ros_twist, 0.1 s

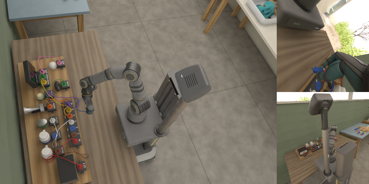R 367 -89 141, 27 5 -96, -18 98 0, 3, tips 13 29 104, 13 51 105, 5 38 53. Base. Camera 480 496 1556, -30 -39 -87, -93 32 17

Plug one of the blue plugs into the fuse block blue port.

twist: {linear: {x: 0.206, y: 0.097, z: -0.018}, angular: {x: 0.06, y: -0.87, z: -0.32}}
gripper: {position: 0.000}
thumb: {thumb_x: 0.000, thumb_y: 0.000, thumb_z: 0.000}
index: {index_x: 0.000, index_y: 0.000, index_z: 0.000}
middle: {middle_x: 0.000, middle_y: 0.000, middle_z: 0.000}
cmd_vel: {linear: {x: 0.000, y: 0.000}, angular: {z: 0.00}}
